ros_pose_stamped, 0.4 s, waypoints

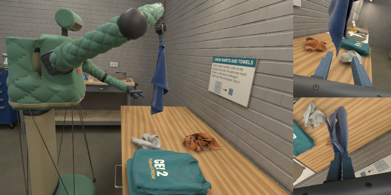R 702 -117 1451, 20 0 -98, 35 93 7, 4. L 613 107 1030, 33 -94 -4, -94 -33 0, 40. Base. Camera 425 -1314 1387, 16 96 -24, 99 -15 7
right_pose: {position: {x: 0.7020, y: -0.1170, z: 1.4512}, orientation: {x: 0.180, y: 0.978, z: 0.017, w: 0.102}}
right_gripper: {position: 0.0043}
left_pose: {position: {x: 0.6131, y: 0.1071, z: 1.0305}, orientation: {x: 0.586, y: -0.417, z: 0.568, w: 0.400}}
left_gripper: {position: 0.0400}
base: {forward: 0.0000, left: 0.0000, turn_left: 0.000}

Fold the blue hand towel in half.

right_pose: {position: {x: 0.7022, y: -0.1161, z: 1.4513}, orientation: {x: 0.180, y: 0.978, z: 0.017, w: 0.102}}
right_gripper: {position: 0.0060}
left_pose: {position: {x: 0.6131, y: 0.1077, z: 1.0304}, orientation: {x: 0.586, y: -0.417, z: 0.568, w: 0.400}}
base: {forward: 0.0016, left: 0.0818, turn_left: -0.002}
